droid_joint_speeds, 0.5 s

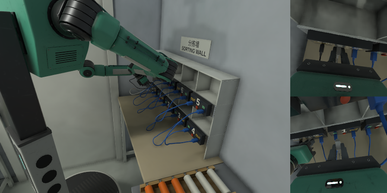R joints 56 22 -87 90 25 -90 107, 623 -110 172, 47 -33 -82, -57 -82 0, 15. L joints 39 -2 -39 52 25 -52 -4, 748 -25 108, 46 -32 -83, -56 -83 1, 15. Torso joints 862. Base. Camera -240 -762 605, 71 57 -42, 63 -77 1

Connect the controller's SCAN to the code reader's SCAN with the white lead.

[0.00, 0.00, 0.00, 0.00, 0.00, 0.00, 0.00, 1.00, 0.02, -0.02, 0.00, -0.04, 0.00, 0.02, -0.01, 1.00, 0.000, 0.000, 0.000, 0.000]
